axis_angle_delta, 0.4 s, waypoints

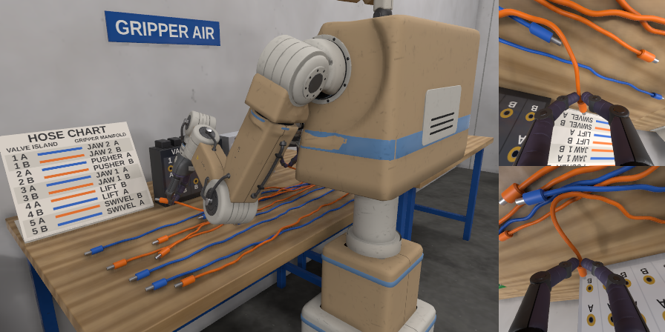R 474 -234 73, 38 -20 -90, 45 89 0, 2, tips 0 -12 147, 0 6 148. L 472 267 72, 38 20 -90, -46 89 1, 2, tips 0 7 147, 0 -11 148. Base. Camera -349 735 416, 70 -66 -27, -69 -72 -3

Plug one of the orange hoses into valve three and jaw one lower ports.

right position: 0.9 10.1 1.2; rotation: 0.05 0.17 0.98 18.9; gripper: 0.0; thumb: 0.0 0.8 -0.3; index: 0.0 -1.2 -0.5
left position: 1.1 -10.3 1.3; rotation: -0.06 0.17 -0.98 18.6; gripper: 0.0; thumb: 0.0 -0.9 -0.4; index: 0.0 1.3 -0.5
base: 0.0 0.0 0.0
